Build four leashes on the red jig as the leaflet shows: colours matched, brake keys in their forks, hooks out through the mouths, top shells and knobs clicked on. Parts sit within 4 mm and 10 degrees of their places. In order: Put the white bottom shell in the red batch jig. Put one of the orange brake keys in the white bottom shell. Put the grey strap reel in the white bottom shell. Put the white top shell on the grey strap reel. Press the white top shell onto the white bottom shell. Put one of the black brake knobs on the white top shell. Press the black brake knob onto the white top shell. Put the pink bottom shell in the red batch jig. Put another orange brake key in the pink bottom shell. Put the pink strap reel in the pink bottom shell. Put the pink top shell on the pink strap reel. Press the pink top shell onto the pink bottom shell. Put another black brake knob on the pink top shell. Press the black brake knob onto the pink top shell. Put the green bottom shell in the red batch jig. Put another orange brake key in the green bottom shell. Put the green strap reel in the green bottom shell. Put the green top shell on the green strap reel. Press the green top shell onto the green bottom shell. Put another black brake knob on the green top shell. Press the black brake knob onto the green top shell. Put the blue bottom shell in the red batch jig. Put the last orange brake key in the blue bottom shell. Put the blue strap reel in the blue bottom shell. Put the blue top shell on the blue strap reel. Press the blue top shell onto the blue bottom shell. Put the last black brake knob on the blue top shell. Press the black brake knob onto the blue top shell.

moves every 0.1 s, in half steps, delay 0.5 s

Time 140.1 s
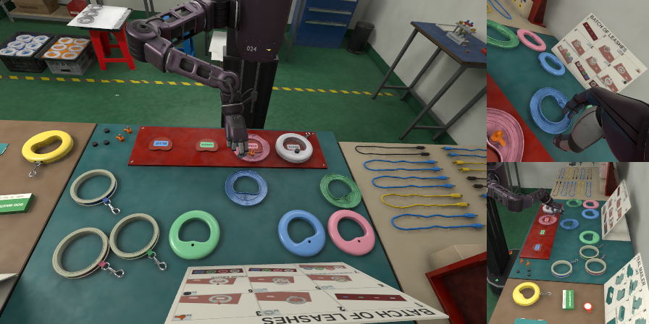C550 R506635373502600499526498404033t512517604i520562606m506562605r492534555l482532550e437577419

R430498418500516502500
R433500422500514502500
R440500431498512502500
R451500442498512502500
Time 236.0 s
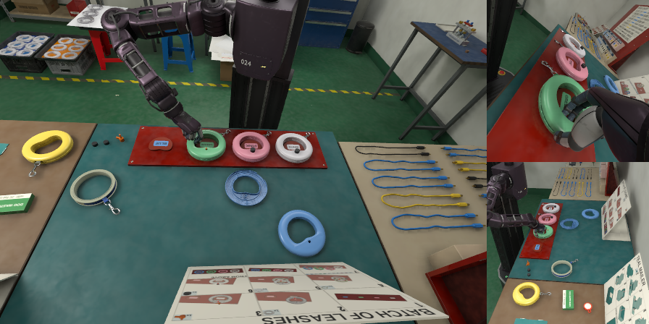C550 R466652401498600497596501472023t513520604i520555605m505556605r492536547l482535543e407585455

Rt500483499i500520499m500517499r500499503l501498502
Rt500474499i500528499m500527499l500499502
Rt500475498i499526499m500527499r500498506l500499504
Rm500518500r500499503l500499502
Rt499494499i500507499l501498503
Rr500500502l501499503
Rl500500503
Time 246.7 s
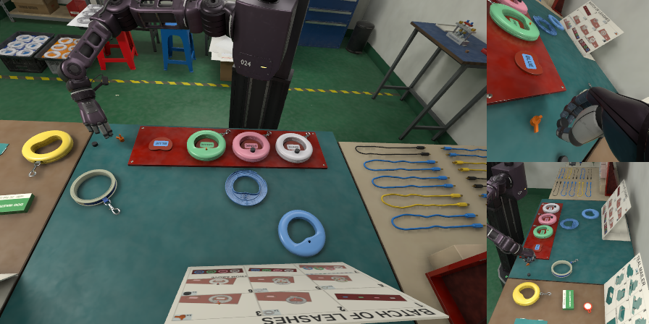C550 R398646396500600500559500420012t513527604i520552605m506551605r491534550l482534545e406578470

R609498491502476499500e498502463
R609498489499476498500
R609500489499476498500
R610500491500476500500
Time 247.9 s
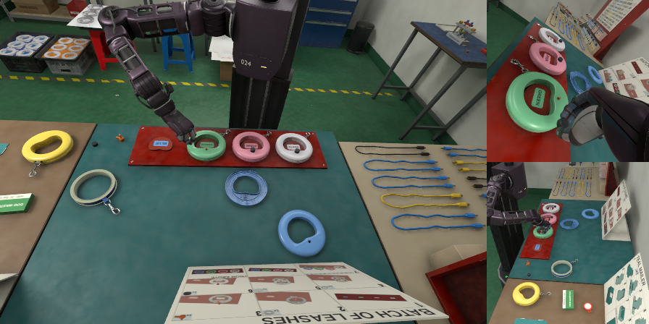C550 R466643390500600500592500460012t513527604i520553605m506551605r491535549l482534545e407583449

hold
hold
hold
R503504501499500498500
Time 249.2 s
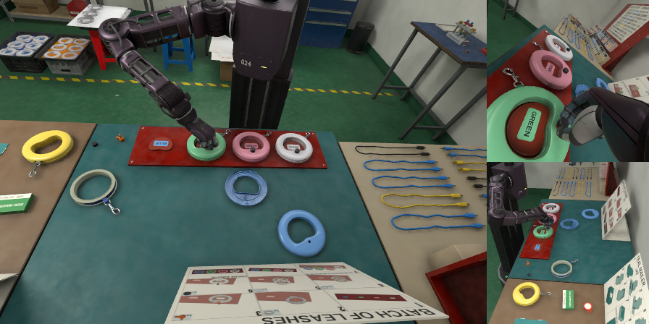C550 R480647388501600499596499471012t512528604i520553605m506552605r491535549l482534545e411586438

hold
hold
R503500501
R503494501
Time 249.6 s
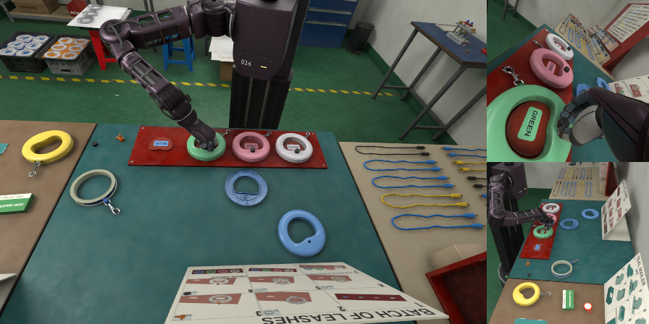C550 R480648388501600498596499471011t512528604i520552605m506552605r491535549l482534545e411587437

R503490501
R502486499
hold
hold
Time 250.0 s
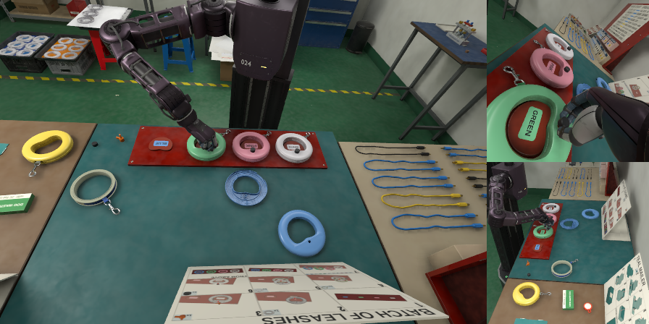C550 R480649388501600498596499471011t512528604i521552605m506552605r491535549l482534545e411587437

R501498502
Rt502505499m499497499
R503500501499500498500
R500502500498500496500
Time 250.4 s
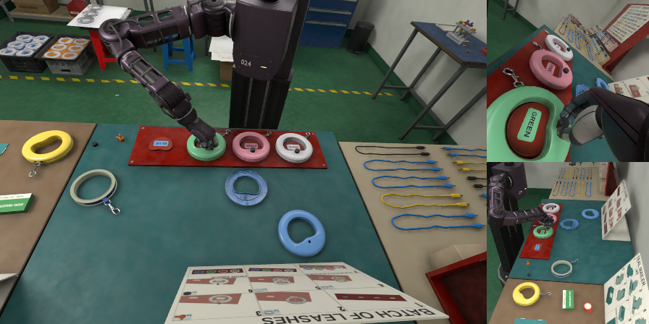C550 R480647388501600498596499471011t512528604i521552605m506552605r491535549l482534545e411586438

R496506502499500494500t501503499m500499500
R498508501499500494500r500500501l500500501
R501510502
R503508501
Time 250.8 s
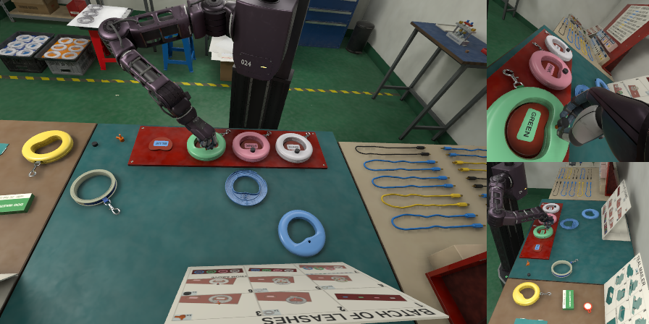C550 R480646389501600498596499471011t512528604i521552605m505551605r491535549l482534545e411586438

R503506501
hold
hold
hold
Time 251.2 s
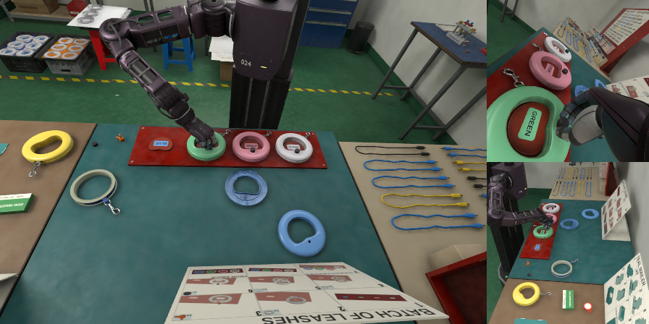C550 R480647389505600498595495471012t513528604i521552605m505551605r491535549l482534545e410587439

Rt500502500i500499500
Rt500499500i500499500m500499500
Rt500498500i500502500m500502500
Rt500496500i500505500m500505500
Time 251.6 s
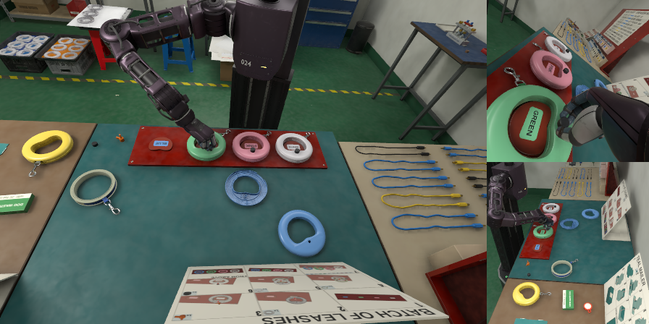C550 R480649389505600498595495471011t513528604i521552605m505551605r491535550l482534546e411587440

R502500499t500493500i500508500m500509500r500500501l500500501
Rr500499502
Ri499503500r500499504
Rl500500501
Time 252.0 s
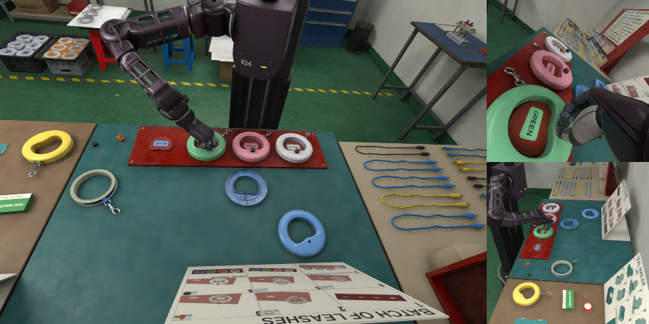C550 R480649389505600498595495471012t513527605i521553605m505551605r491535550l482534546e411587440

Rr500500502l500500501
Rr500500502l500500501
R503494501l500500501
R503482501l501499502
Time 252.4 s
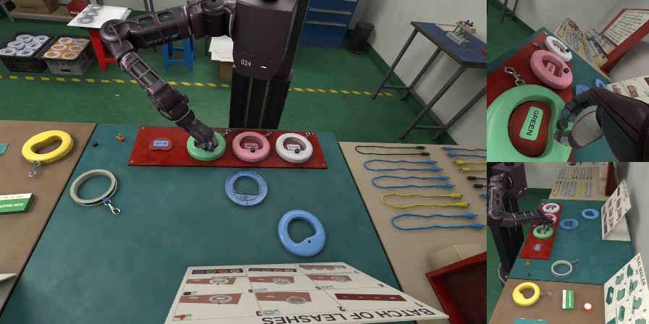C550 R480649389505600498595495471025t513521605i521559605m505558605r492534551l481534546e411587440

R510480498501500502500
R523488493503500505500l501499502
R532494492503500507500
R529498491503500505500
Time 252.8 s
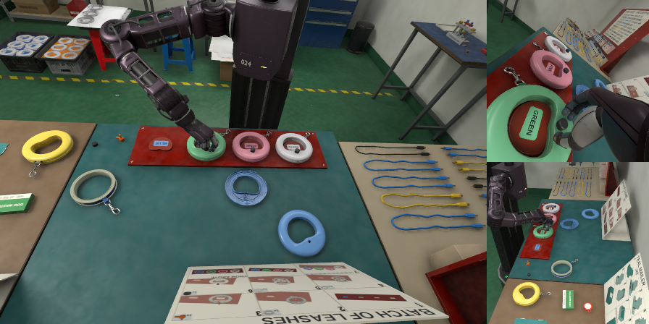C550 R480649389505600498595495471028t513519604i520560605m505560605r492534555l481534548e411587440

R520504495502500504500
R510510498
R504512500
R503512501
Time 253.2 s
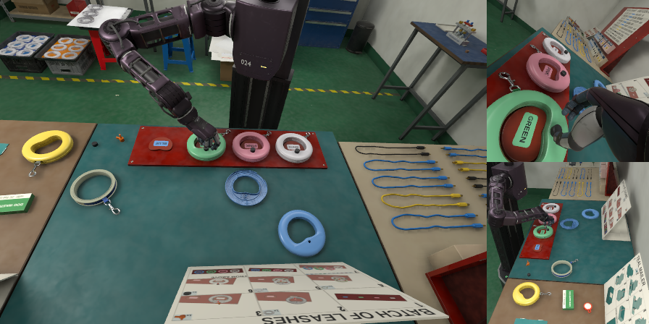C550 R483645388502600499596498471028t513519604i520560605m505560605r492534556l482533550e412586435

R501514502t499500500
R500518500
hold
hold
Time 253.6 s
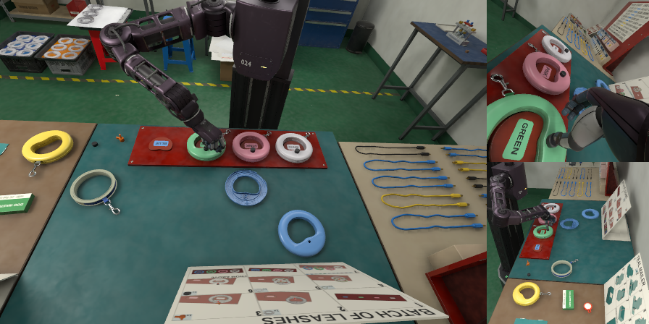C550 R486647387500600500596500471028t513519604i520560605m505560605r492534556l482533550e413587432

Rt499499501
R501510502
R501502502
R502492499
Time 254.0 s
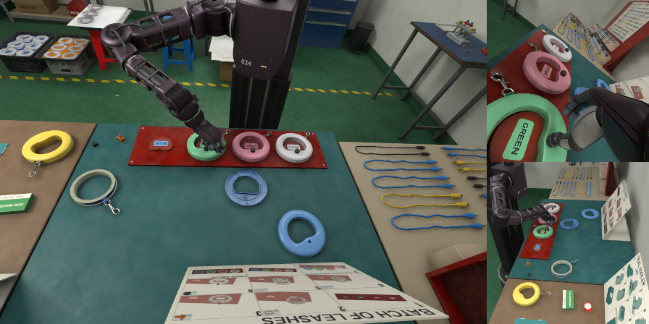C550 R486647387500600500596500470028t513519604i520560605m505560605r492534556l482533550e414587432

R502482499
R503474501
R501474502t501500500
R503480501e499484498
R502488499
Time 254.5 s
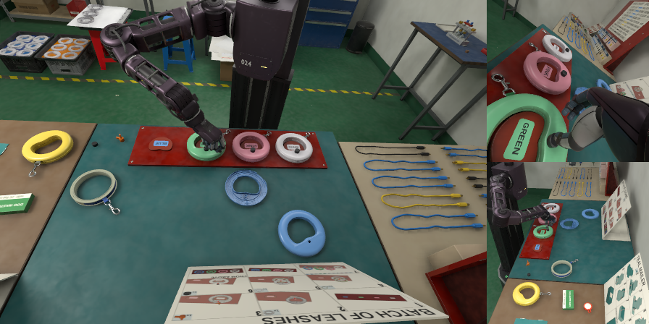C550 R486647387500600500596501471028t512519605i520560605m505560605r492534556l482533550e413587432

hold
hold
R503500501
hold
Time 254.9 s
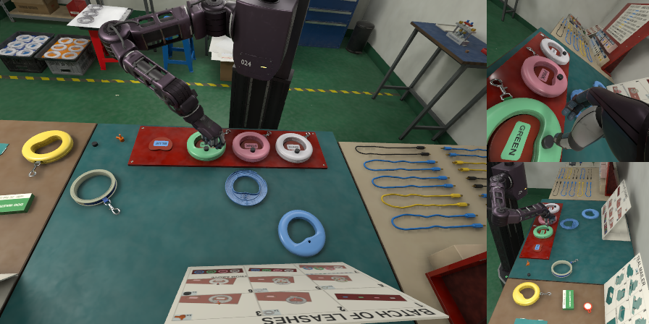C550 R485642387500600500596500471029t512518605i520560605m505560605r492534556l482533550e413585433

R506500495500502500500t500494499i500507500m500507500
R515500484500504500500
R527500472500510500500t500494500
R536500459501514502500
R544500447501518502500
R552502436500522500500
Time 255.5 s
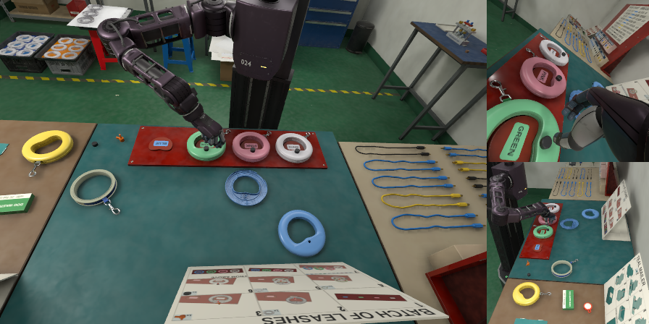C550 R486641387500600500596500470029t513518605i520560605m505560605r492534556l482533550e413584432

R555510434498524501500
R549524440498520501500
R537538456500516500500
R525544473500510500500
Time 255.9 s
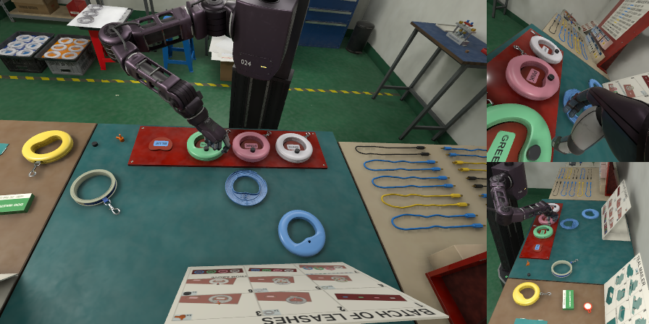C550 R490641381500600500593500464042t513512604i520567605m505567605r492534556l482533550e416585426

R512540488497506499500
R505530496
R503520501
R503508501
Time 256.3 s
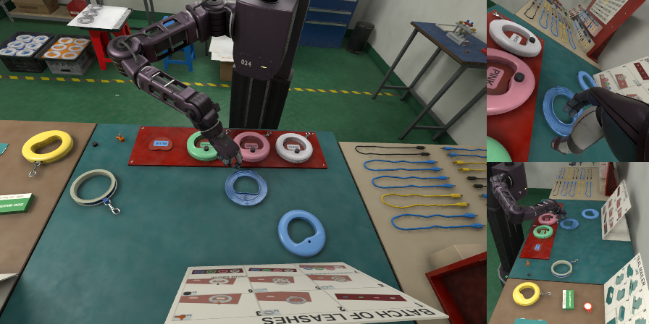C550 R501644368500600501587501450043t513512605i520567605m505567605r492534556l482533550e425588414

hold
hold
hold
R502504499
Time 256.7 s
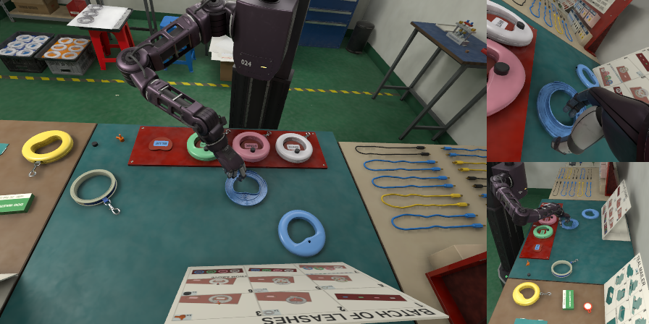C550 R504652364500600501584500446043t513512605i520567605m505567605r492534556l482533550e430594411

R502510499501500502500
R503516501
R503518501e504504498
R503516501e502502499
R503512501
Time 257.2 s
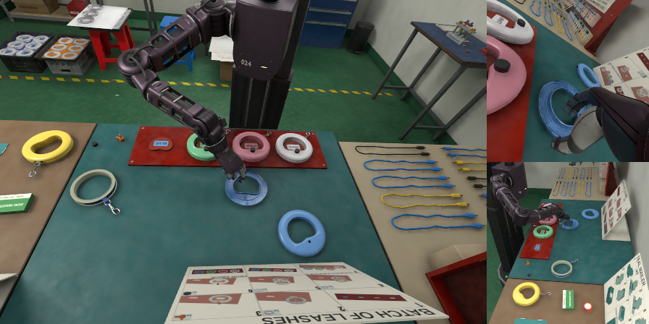C550 R504653364500600500584500446043t513512605i520567605m505567605r492534556l482533550e430595411

hold
hold
hold
hold
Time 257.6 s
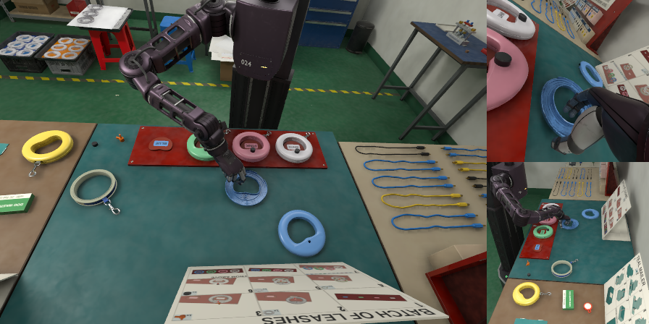C550 R504657364500600501584501446043t513512605i520567605m505567605r492534556l482533550e431596411

R500500500
R501502502
hold
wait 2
Rt500506500i500495500m500495500
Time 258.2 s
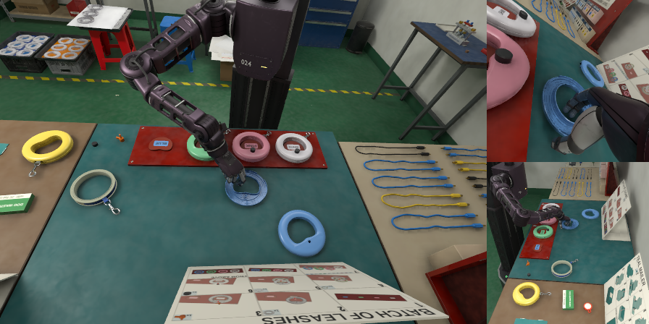C550 R504658364500600501584501446043t513512605i520567605m505567605r492534556l482533550e431596411

hold
Rt500506500i500495500
Rt500505500i500495500m500495500
Rt500505500i500495500m500495500
Rt500505500i500495500
Rt500505500i500495500m500495500
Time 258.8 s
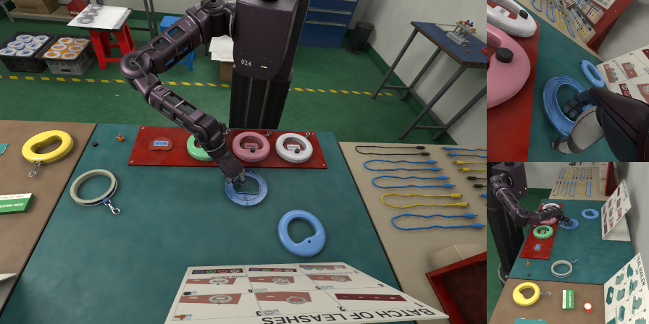C550 R504658364500600501584501446041t513512605i520566605m505566605r492534556l482533550e431596411

Rt500502499i500499500m500499500
Rt500507498i500498499m500498499r500500499l500500499
Rt501512497i499496499m500496498r500500497l500500498
R501490502
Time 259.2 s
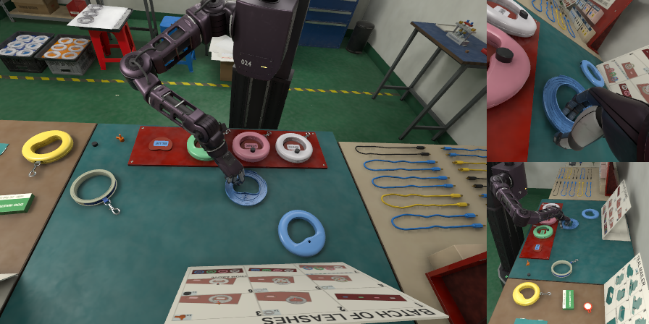C550 R504658364500600501584501446027t513519605i520559605m505559605r492534556l482533550e431596411

R503476501i499495499m500495499l501500498
R496456502i500494499r500500498l501500498
R486440509r500500498
R465438519500498500500m500494498r500500498l500500498
R437448531500496500500
R417464541499496498500r500500498l500500498
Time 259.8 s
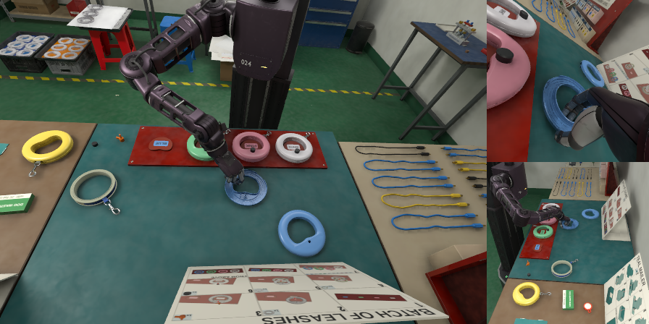C550 R504657364500600501584501446024t513522604i520558605m505558605r492534554l482533548e431596411

R407482548499496498500
R404492549500496500500e447474589
R406498548500494500500r500501498l500501498
R405500547
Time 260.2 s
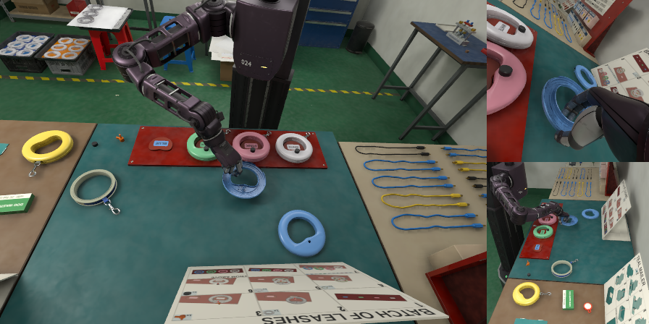C550 R500646365500600500584501446024t513522604i520558606m505558606r492533551l483533546e426590414

R405500547500496500500
R405500547500496500500
R405502547502494499500r500501499l500501500
R405500547
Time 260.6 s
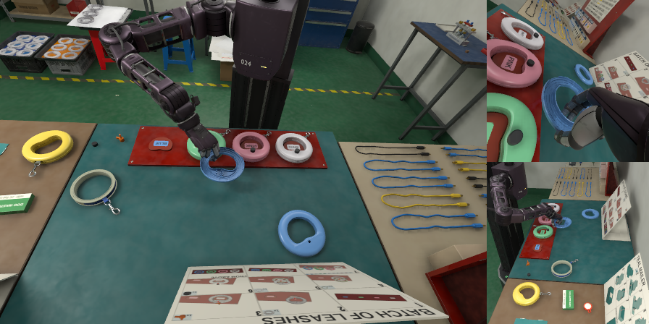C550 R481641375500600499586499449023t513522605i520558606m506558605r492533550l482533545e414584431

R407502546500496500500
R408504543500496500500
R411510541500496500500
R424518535500496500500r499501499
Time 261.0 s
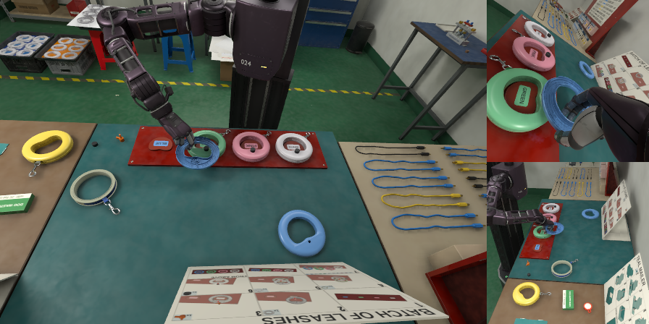C550 R460641385501600499587498451023t513522605i520558606m506558605r492534548l482534543e407581450

R446530527
R468534517501498502500
R486530509
R498520501
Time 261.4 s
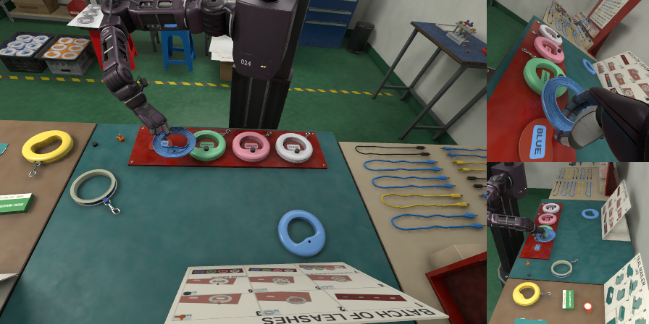C550 R439642395502600499589498454023t513522605i520558606m506558605r492535547l482535543e406579465

R502510499
hold
hold
hold
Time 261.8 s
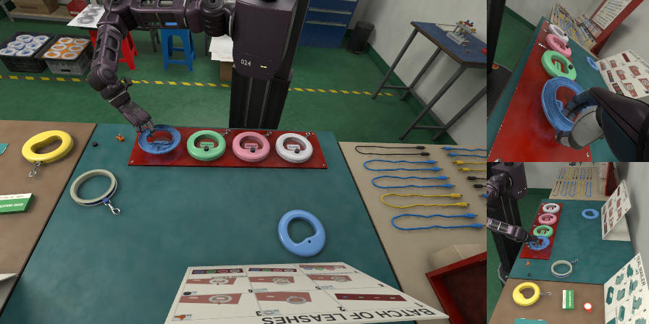C550 R426647401502600499590497456023t513522605i520558606m506558605r491536547l482535543e406579470

hold
hold
R504498498
hold
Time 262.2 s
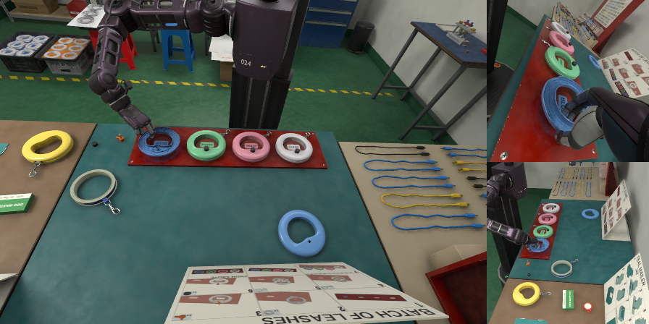C550 R426650401502600499590498456023t513522605i520558606m506558605r491536547l482535543e406580469

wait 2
R501504502501500497500t502510498
R499508503
R501510502
R503508501
R503510501
R502510499
R502508499
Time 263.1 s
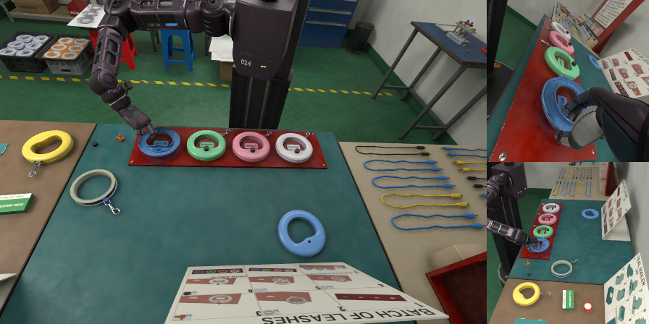C550 R426651401503600500590497456024t513522605i520558606m506558605r491536547l482535543e406580468

hold
hold
R502500499
hold
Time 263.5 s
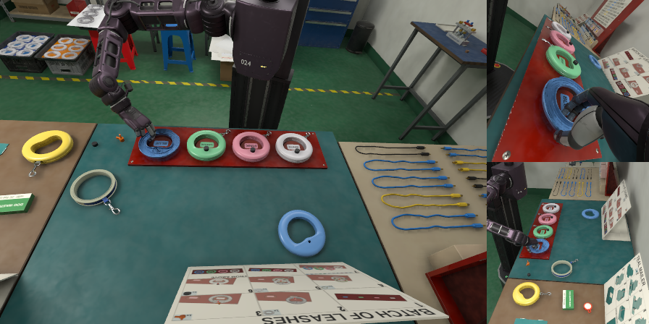C550 R426653401503600499590497456024t514521605i520558606m506557605r491536547l482535543e406581468

hold
Rt500508499i499496499m500496499
Rt500503500i500499500m500499500
Rt500499500i500501500m500501500
Rt500497500i500503500m500503500
Rt500496500i500505500m500505500
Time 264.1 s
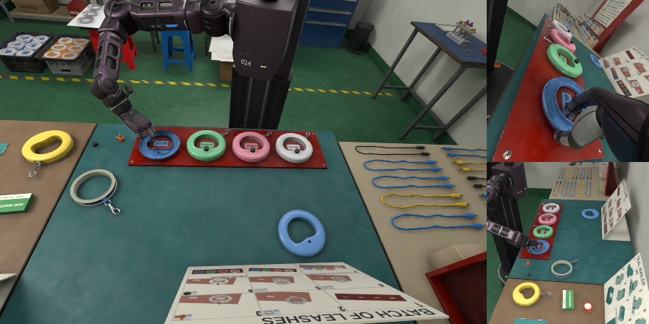C550 R426654401503600500590497456024t514521605i520558606m506557605r491536547l482535543e406581467

Ri500504500
Ri500502500m500502500r500499502l500499502
Rr500499503l500498503
Rt499499500r500498506l501498505
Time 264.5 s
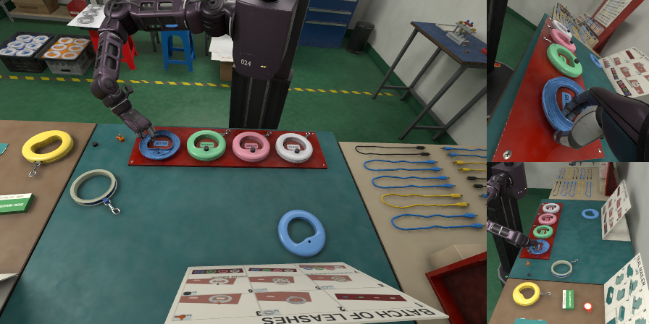C550 R426654401503600499590497456026t514520605i520559606m506559606r491536547l482535543e406581467

Rr500500504l500500503
Rr500500502l500500503
R503498501r500500502
R503496501
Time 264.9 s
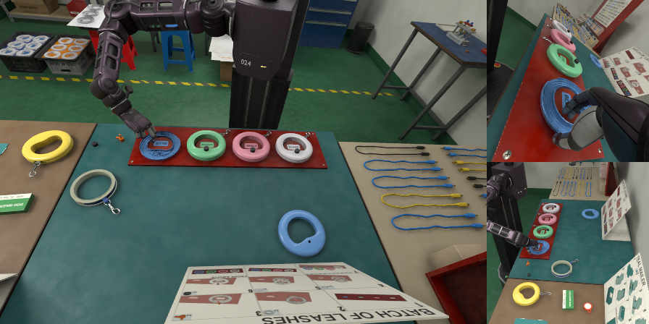C550 R426654401503600499590497456033t514517605i520563606m506563606r491535548l481535544e406581467

R500482500500502500500l501500501
R498466501500504500500r500500502
R494456501500512500500l501500501
R487454500500520500500
R478464499500528500500
